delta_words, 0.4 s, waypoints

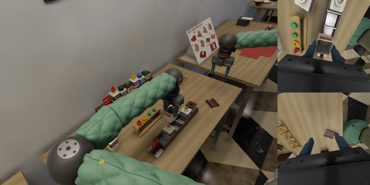R 442 625 875, 0 100 0, 74 0 -67, 70. L 107 646 605, -1 100 -1, 72 0 -69, 48. Camera 807, -6 64 77, 100 9 0

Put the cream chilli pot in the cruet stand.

R left 1 L right 25 down 39 near 1 tipaway 0 close 8
